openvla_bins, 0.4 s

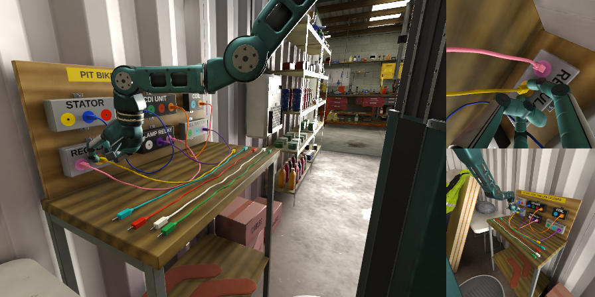R -326 30 616, -68 57 46, -62 -78 5, 32, tips 0 29 106, 19 11 152, -19 11 152. Base. Camera 267, -2 -96 -27

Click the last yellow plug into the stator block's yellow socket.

141 121 118 128 128 128 55 128 128 128 128 128 128 128 128 128 128 128 128
